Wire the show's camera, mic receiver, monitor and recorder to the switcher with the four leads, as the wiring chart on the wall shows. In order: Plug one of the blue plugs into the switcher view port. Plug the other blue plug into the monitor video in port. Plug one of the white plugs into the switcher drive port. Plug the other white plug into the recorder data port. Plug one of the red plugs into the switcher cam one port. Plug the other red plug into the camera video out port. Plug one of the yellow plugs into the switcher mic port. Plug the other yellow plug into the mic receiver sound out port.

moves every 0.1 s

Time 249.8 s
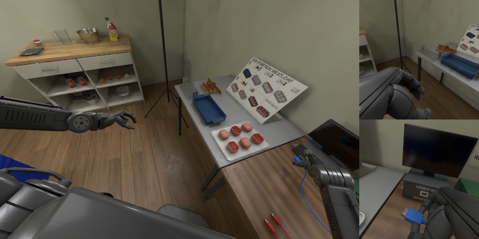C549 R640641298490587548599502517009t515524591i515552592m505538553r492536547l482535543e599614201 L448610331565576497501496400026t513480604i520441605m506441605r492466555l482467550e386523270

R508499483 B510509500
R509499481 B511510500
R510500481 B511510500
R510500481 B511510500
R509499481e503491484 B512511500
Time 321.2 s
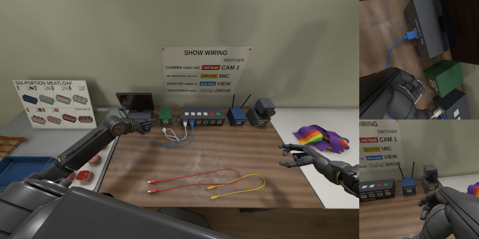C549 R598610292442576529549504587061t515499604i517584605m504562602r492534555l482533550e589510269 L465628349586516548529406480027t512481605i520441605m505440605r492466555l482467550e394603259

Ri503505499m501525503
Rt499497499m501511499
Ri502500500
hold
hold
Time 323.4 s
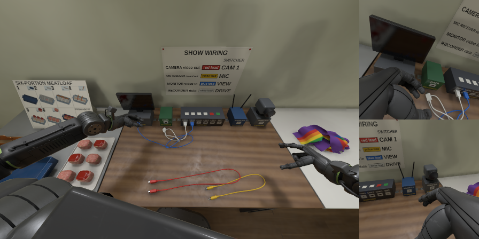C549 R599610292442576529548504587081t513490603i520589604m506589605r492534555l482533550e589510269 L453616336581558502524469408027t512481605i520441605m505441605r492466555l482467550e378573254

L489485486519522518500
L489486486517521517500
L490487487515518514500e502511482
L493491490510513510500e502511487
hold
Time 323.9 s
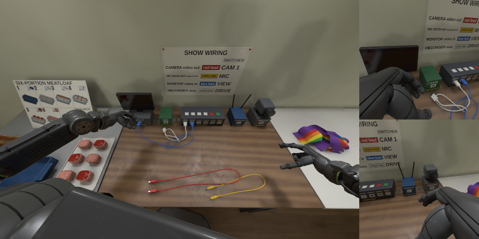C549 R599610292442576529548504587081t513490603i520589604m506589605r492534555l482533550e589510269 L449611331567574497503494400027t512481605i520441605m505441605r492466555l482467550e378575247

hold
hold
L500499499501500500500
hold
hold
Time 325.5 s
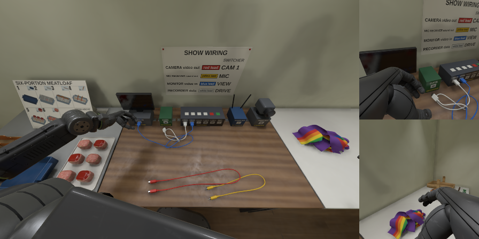C549 R658582282512566574595470512081t513490603i520589604m506589605r492534555l482533550e589506265 L448611331566575497501496400027t512481605i520441605m505441605r492466555l482467550e378576246

R603372401541562469500e496489491
R574374397541553468500e496490493
R547388405537543470500e496493495
R525410421530532474500e497495497
R512439445521522481500
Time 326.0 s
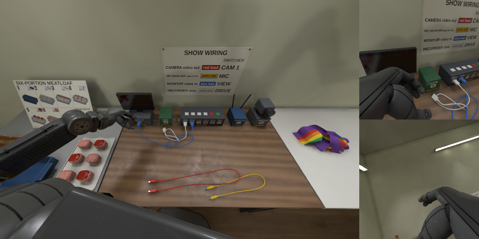C549 R685537246573514567564452440081t513490603i520589604m506589605r492534555l482533550e588502261 L448611331566575497501496400027t512481605i520441605m505441605r492466555l482467550e378576246

R504465468
hold
R501494494503503497500
hold
hold
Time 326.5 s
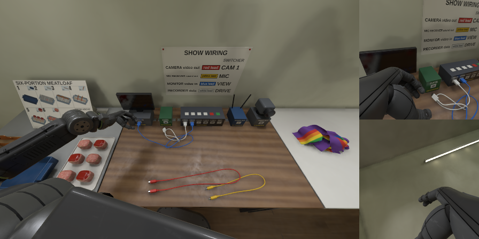C549 R685531241579503561555453431081t513490603i520589604m506589605r492534555l482533550e588502261 L448611331566575497501496400027t512481605i520441605m505441605r492466555l482467550e378576246

R500500498
hold
hold
R499500498
hold
R499500498
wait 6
R501501498
R501503497499500500500e502505504
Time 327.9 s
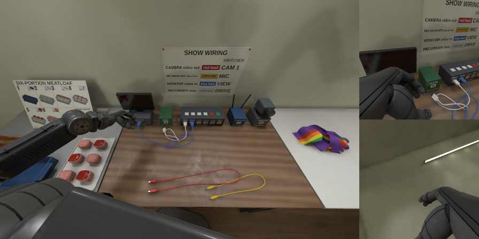C549 R685531241579503561555453431081t513490603i520589604m506589605r492534555l482533550e588502261 L448611331566575497501496400027t512481605i520441605m505441605r492466555l482467550e378576246

R502506495499501501500e504511509
R502509494e505517514
R503512493498501502500e507523518
R504515491498502502500e509530521
R504516489497502501500e511537524
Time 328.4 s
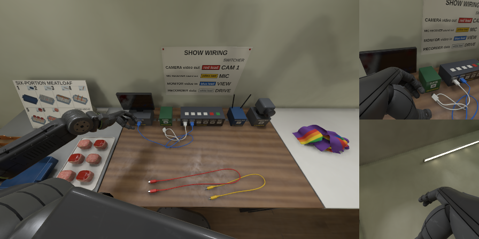C549 R686536238580506560555452432081t513490603i520589604m506589605r492534555l482533550e590508266 L448610331566575497501496400027t512481605i520441605m505441605r492466555l482467550e378576246

R504517487497502501500e512544525
R504517486496502501500e513552526
R503517485496502501500e513559525
R503515485495502500500e513567523
R502514486495501499500e512574519
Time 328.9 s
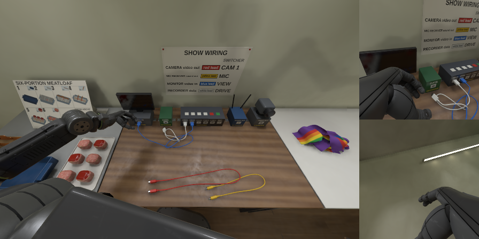C549 R688542233581510558554449433081t513490603i520589604m506589605r492534555l482533550e595528276 L448611331566575497501496400027t512481605i520441605m505441605r492466555l482467550e378576246

R501511487494500499500e512580512
R501509490493498498500e510587506 Le500500501
R500507493492497498500e508591499
R499505499492495498500e506594489
R498505504492493499500e504595479
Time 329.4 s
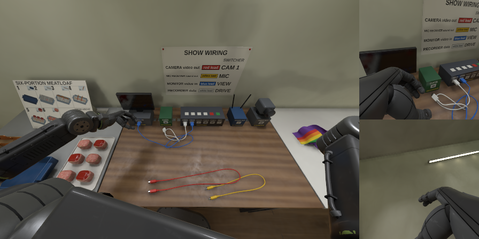C549 R688546231579515559555441441081t513490603i520589604m506589605r492534555l482533550e600561278 L448611331566575497501496400027t512481605i520441605m505441605r492466555l482467550e378576246

R497506510491491500500e502594468
R496509516490489501500e499592458
R495513522490488503500e496587447
R495518526490487505500e494581438
R493525530490486508500e492573430
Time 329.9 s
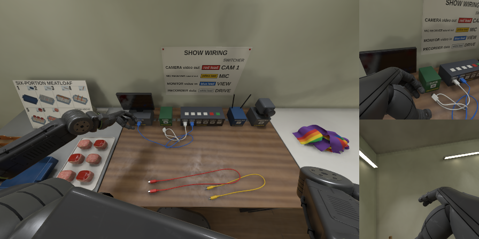C549 R686551239569526567565437458081t513490603i520589604m506589605r492534555l482533550e599596262 L448611331566575497501496400027t512481605i520441605m505441605r492466555l482467550e378576246

R492532532490485511500e491564422
R490540532489485514500e490554417
R489548531489486516500e488543413
R487554528489487518500e487533412
R485560523489489520500e487522412
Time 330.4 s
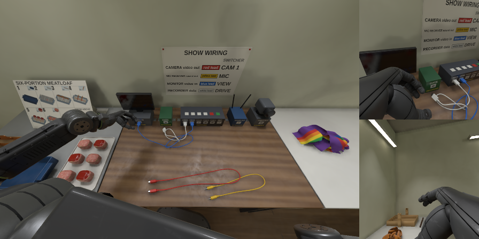C549 R681568252549548573582447480081t513490603i520589604m506589605r492534555l482533550e595617231 L448611331566575497501496400027t512481605i520441605m505441605r492466555l482467550e378576246

R483565517489490522500e487513414
R481568511489493523500e488504417
R480568504489495523500e489496421
R479568498489497523500e490490426
R478565492489499522500e491484433
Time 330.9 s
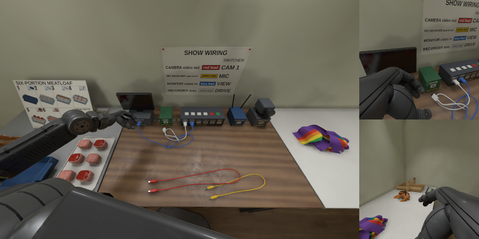C549 R673595255525570567596472493081t513490603i520589604m506589605r492534555l482533550e590620200 L448610331566575497501496400027t512481605i520441605m505441605r492466555l482467550e378576246

R478562487490501521500e492481439
R479557484490502520500e493479447
R480551482491503518500e494478454
R482544481491503516500e496478461
R483538482492503513500e497479467
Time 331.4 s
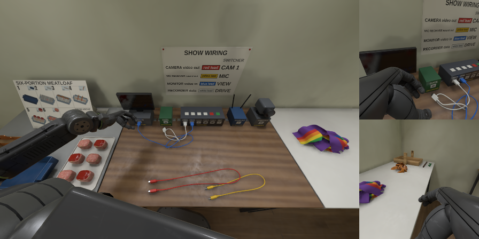C549 R665617249508582557600496492081t513490603i520589604m506589605r492534555l482533550e587612179 L448610331566575497501496400027t512481605i520441605m505441605r492466555l482467550e378576246

R486531483493503511500e498482474
R489524486495503509500e498485480
R492516489496502506500e499489486
R495510493
hold
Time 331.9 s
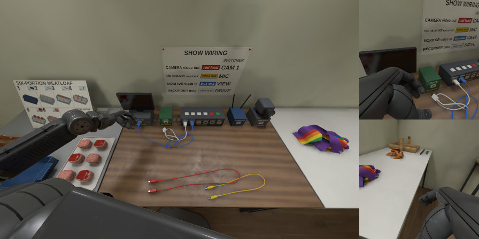C549 R661625244502585552599505489081t513490603i520589604m506589605r492534555l482533550e586607171 L448611331566575497501496400027t512481605i520441605m505441605r492466555l482467550e378576246

hold
R500500499500500501500
hold
hold
hold
hold
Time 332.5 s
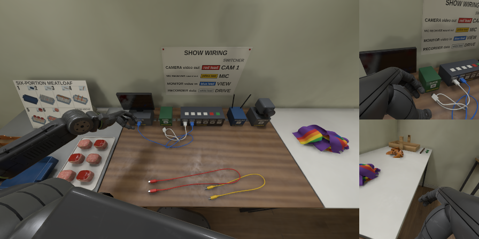C549 R661625244501586552599506489081t513490603i520589604m506589605r492534555l482533550e586607171 L448610331566575497501496400027t512481605i520441605m505441605r492466555l482467550e378576246

B498500504
B494499515
B488497528
B483496541
B478495553
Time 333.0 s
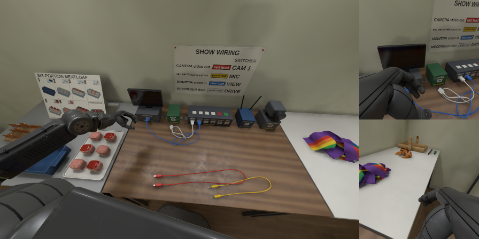C549 R661625244501586552599506489081t513490603i520589604m506589605r492534555l482533550e585607170 L448611331566576497501496400027t512481605i520441605m505441605r492466555l482467550e378576249

B474494563
B471493570
B469493574
B468493577
B468492577
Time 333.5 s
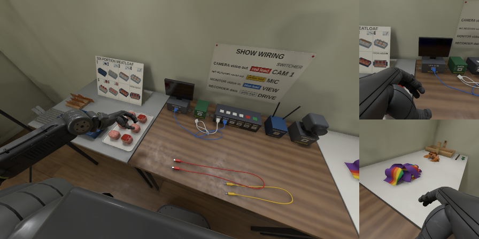C549 R661625244501586552599505489081t513490603i520589604m506589605r492534555l482533550e586607171 L448611331566575497501496400027t512481605i520441605m505441605r492466555l482467550e378576246

B469492574
B472493567
B475495559
B479496550
B484497538
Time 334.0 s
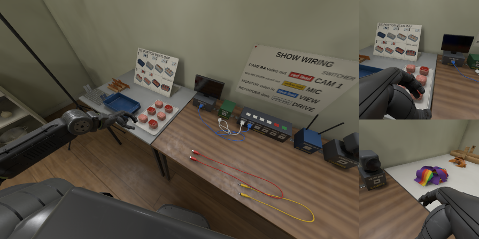C549 R661625244501585552599505489081t513490603i520589604m506589605r492534555l482533550e586607171 L448610331566575498501496400027t512481605i520441605m505441605r492466555l482467550e379576250

B490498525
B496499512
B502503508
B507509516
B511516531
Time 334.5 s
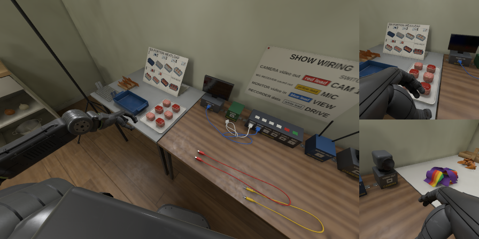C549 R660626244501585552599506489081t513490603i520589604m506589605r492534555l482533550e585607170 L448610331565576498501496400027t512481605i520441605m505441605r492466555l482467550e378576248

B515523544
B519529555
B523534564
B525538571
B526541576
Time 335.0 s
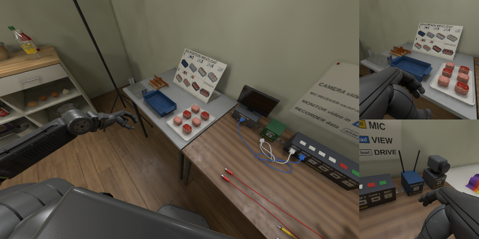C549 R661625244501586552599506489081t513490603i520589604m506589605r492534555l482533550e586607166 L448610331565576497501496400027t512481605i520441605m505441605r492466555l482467550e380576248

B526542578
B525541576
B524539572
B523535567
B520530559
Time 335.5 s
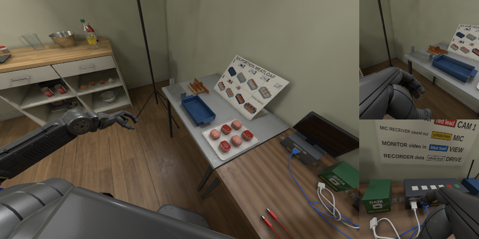C549 R661625244501586552599505488081t513490603i520589604m506589605r492534555l482533550e587607167 L449611331566575497501496400027t512481605i520441605m505441605r492466555l482467550e380576247

B517525548
B513519535
B508512522
hold
hold
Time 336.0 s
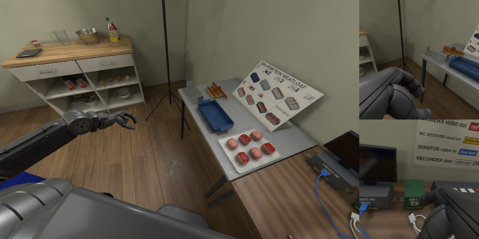C549 R661625244501586552599505488081t513490603i520589604m506589605r492534555l482533550e587607170 L449611331566575497501496400027t512481605i520441605m505441605r492466555l482467550e379576246

R502501498
hold
hold
hold
hold
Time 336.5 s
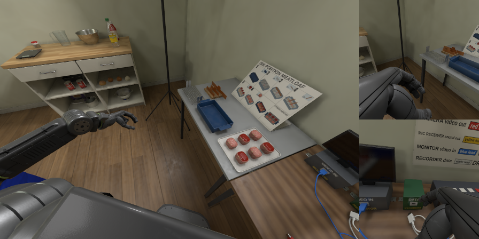C549 R661625244501586552599505489081t513490603i520589604m506589605r492534555l482533550e586607171 L448611331566575497501496400027t512481605i520441605m505441605r492466555l482467550e378576246

hold
hold
hold
hold
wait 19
R507509503500508500500t500509501i500494501m500496500
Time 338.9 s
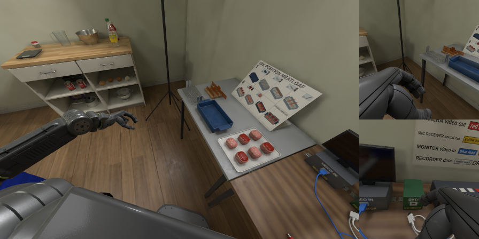C549 R661625244501586552599505488081t513490603i520589604m506589605r492534555l482533550e586607171 L448610331566575497501496400027t512481605i520441605m505441605r492466555l482467550e378576246

R515518507500516500500t500514501i500489501m500490500
R521528511500525500500t499517501i500487500m500487500
R524532513500530500500t499514501i500489500m500487501
R524534513500533500500t500514500i500488500m500487500
R522534511500533499500t500510500i500487500m500488500
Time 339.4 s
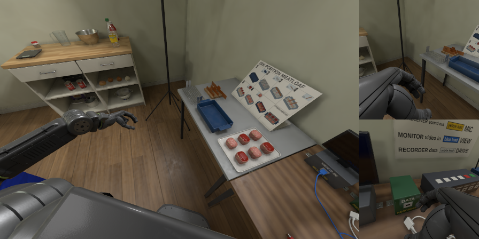C549 R670636248518586549589506456046t513512605i520570605m506571605r492534555l482533550e588614183 L448610331565576497501496400027t512481605i520441605m505441605r492466555l482467550e378576246

R517532509500529499500t500504500i500493500m500489500e503518542
R512529507499523499500t500503500i500495500m500495500
R507520505499515499500m500499500
Rt501517497i499491499m500494498r500500499l500500498
Rt500501500i500498500m500498500r500500501l501500500
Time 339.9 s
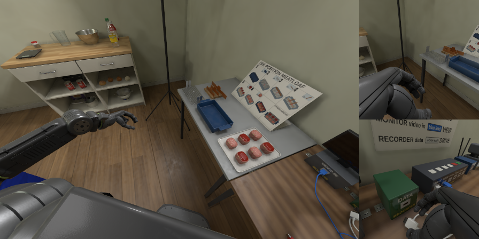C549 R674645250530586542576505435025t513523604i520559605m505561604r492534555l482533549e588619195 L448610331566575497501496400027t512481605i520441605m505441605r492466555l482467550e378576246

Ri500501500m500499500r500500501l501500500
Rm500502501r500500501l500500501
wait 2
Rt500499500
hold
R501499500
hold
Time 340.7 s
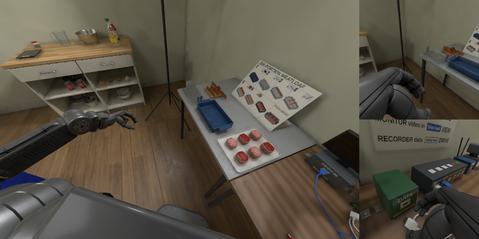C549 R674645250531586542575505434033t512517604i520562605m506562605r492534556l482533550e588620196 L448610331566575497501496400027t512481605i520441605m505441605r492466555l482467550e378576246

hold
R500500500
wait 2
R505508497501501501500
R509516494
R510525493
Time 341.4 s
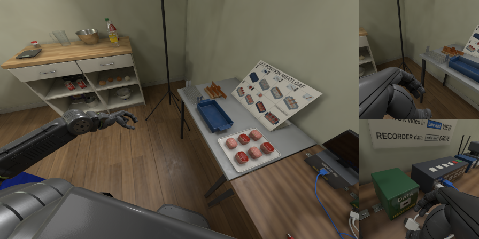C549 R676648250530586542575506434033t512517604i520562605m506562605r492534556l482533550e589620197 L448610331566575497501496400027t512481605i520441605m505441605r492466555l482467550e378576246

R508529495500501500500
R504528497
R502523498
R500515499
hold
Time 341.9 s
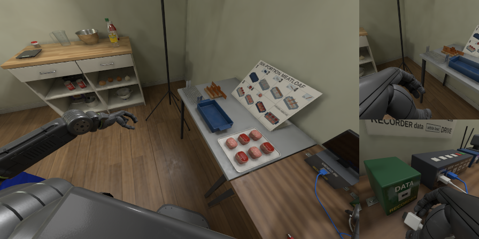C549 R678657249531586541574506433033t512517604i520562605m506562605r492534556l482533550e587621198 L448610331566575497501496400027t512481605i520441605m505441605r492466555l482467550e378576246

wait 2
R500500499
hold
Rt500503500i500497500m500497500
Rt500505500i500495500m500495500
Rt500505500i500495500
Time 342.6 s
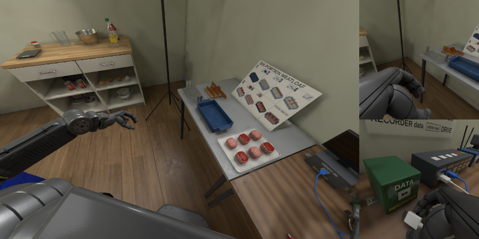C549 R678657249531586541574505433029t512519604i520560605m506560605r492534556l482533550e587621198 L448610331566575497501496400027t512481605i520441605m505441605r492466555l482467550e378576246

Rt500505500i500495500m500495500
Rt500504500i500495500m500495500
Rt500504500i500495500m500495500
Rt500504500i500495500m500495500
Rt500504500i500495500m500495500
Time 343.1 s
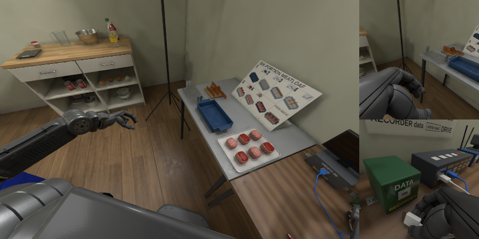C549 R678657249531586541574506433015t513525605i520552605m506552605r492534556l482533550e587621198 L448610331566575497501496400027t512481605i520441605m505441605r492466555l482467550e378576246

Rt500505500i500495500m500495500
Rt500503500i500494500m500495500
Rt500500499i500499500m500495500
Rt500500499m500494499
Rm500494499
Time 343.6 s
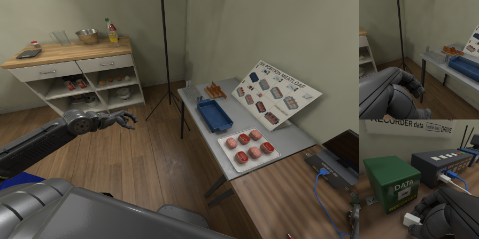C549 R678657249531586541574506433010t513525605i520549606m506547606r492534556l482533550e587621198 L448610331566575497501496400027t512481605i520441605m505441605r492466555l482467550e378576246

Rt500502500i500497499m499498499
Rt502519494i498489496m499492495r500500499l500500499
Rt504535484i496482492m498485490r500500497l501500498
Rt506543473i495478488m498479486
Rl501500498
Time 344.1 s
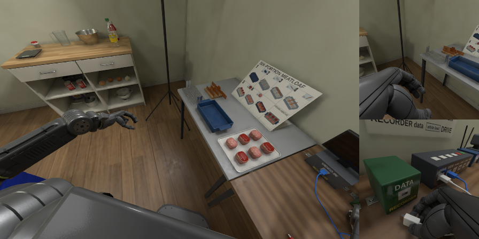C549 R678657249531586541574506433005t512527604i522544604m505544605r492534553l483533549e587621198 L448610331566575497501496400027t512481605i520441605m505441605r492466555l482467550e378576246

Rt507543473i493481490r500500498l500500498
Ri494479489r500500498
Ri495478488m498478485r500500498l500500498
Rt508543472i495477488m498477485r500500498
hold
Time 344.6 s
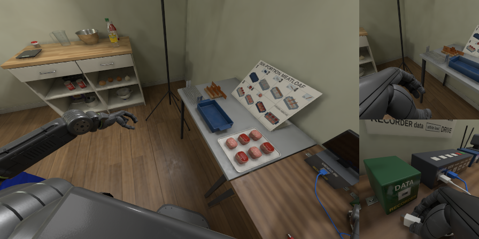C549 R678657249531586542574506433005t512528604i520545605m505544605r492534551l482533546e587621198 L448610331566575497501496400027t512481605i520441605m505441605r492466555l482467550e378576246

Rr500500498l502498503
hold
Rl502498503
Rl502498503
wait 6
R494494497502501501500e498499494
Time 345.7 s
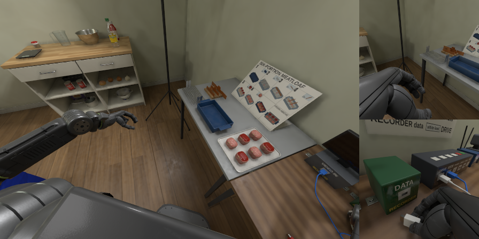C549 R678657249531586541574506433005t512527604i520545605m505544605r492534549l485529551e587621198 L448610331566575497501496400027t512481605i520441605m505441605r492466555l482467550e378576246

R489488495505502503500
R486484493511504507500
R486484492516506511500
R488485492522508514500
R489486492526510516500
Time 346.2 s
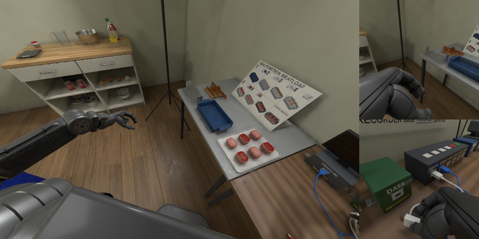C549 R673652247525581552569523431005t512528604i520545606m505544606r492534549l485529551e584621196 L448611331566575497501496400027t512481605i520441605m505441605r492466555l482467550e378576246

R489486492528511518500e494502496
R489487492530511519500e498497488
R491486492530511520500e503492480
R493487492531511520500e505488476
R500489493531512520500e509486477
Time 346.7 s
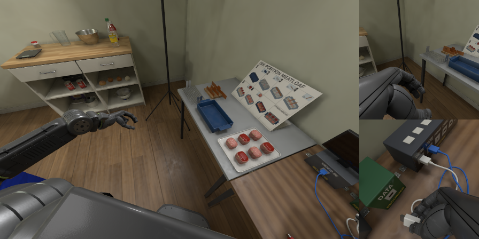C549 R669647245517560578548564440005t512528604i520545606m505544606r492534549l485529551e583620191 L448610331566575497501496400027t512481605i520441605m505441605r492466555l482467550e378576246

R506495494531512520500e511485480
R509504496530512520500e512487484
R510512498530511520500e510489488
R509517499529511519500e508493494
R508518499527511517500e506499504
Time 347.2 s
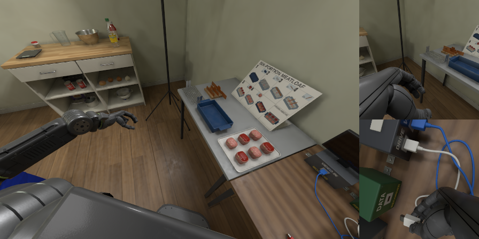C549 R671647245518529594519593467005t512528604i520545606m505544606r492534549l485529551e587616185 L448610331566575497501496400027t512481605i520441605m505441605r492466555l482467550e378576246

R510518500523509515500
R513516503518508512500
R516512505512505508500
R518507506
R514503504
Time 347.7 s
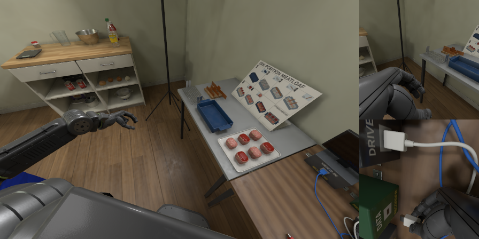C549 R677652246525510596502599489005t512528604i520545606m505544606r492534549l485529551e591616191 L448611331566575497501496400027t512481605i520441605m505441605r492466555l482467550e378576246

hold
R503500501
hold
hold
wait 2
R505500501500499499500
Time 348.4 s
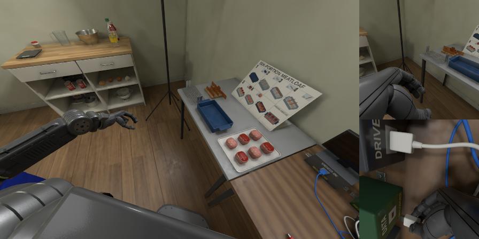C549 R679652247525510596501599490005t512528604i520545606m505544606r492534549l485529551e593615192 L448611331566575497501496400027t512481605i520441605m505441605r492466555l482467550e378576246

R509500503499498498500
R511500503
R509500503
R506500502
R505499502
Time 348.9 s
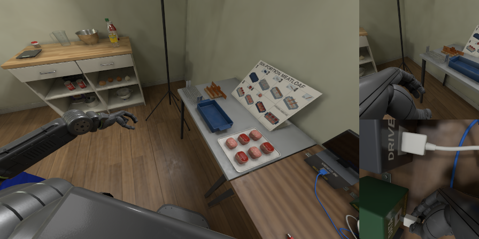C549 R682653248523510597503599489005t512528604i520545606m505544606r492534549l485529551e597614194 L448611331566575497501496400027t512481605i520441605m505441605r492466555l482467550e378576246

R505499501
R505499501
hold
hold
hold
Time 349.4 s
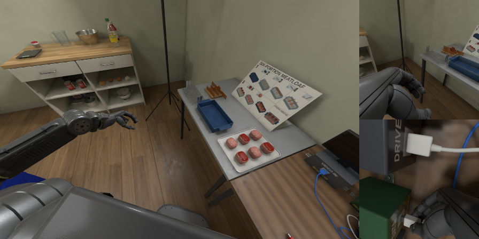C549 R683653248523510597503599489004t511528604i519545605m505544606r492534549l485529551e598613195 L448611331566575497501496400027t512481605i520441605m505441605r492466555l482467550e378576246

hold
R503500501
R505499502
R506499503
R507498503
R508497504
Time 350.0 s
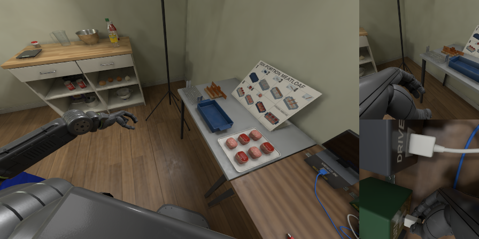C549 R684653249523510597503599489004t510528604i519545605m505544606r492534549l485529551e599613196 L449611331566575497501496400027t512481605i520441605m505441605r492466555l482467550e378576247

R508497504
R509497504
R509497505
R507497504
hold
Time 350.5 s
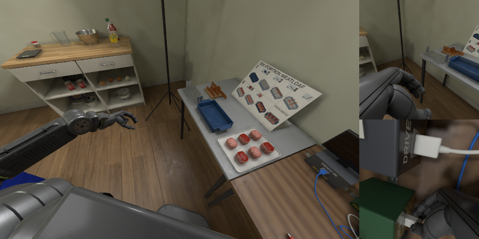C549 R686652249523511597503599488004t510528604i519545606m505544606r492534549l485529551e601612197 L449611331566575498501496400027t512481605i520441605m505441605r492466555l482467550e378576247

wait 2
R504498502
R502499501
R500500500
R499501500
R498501499
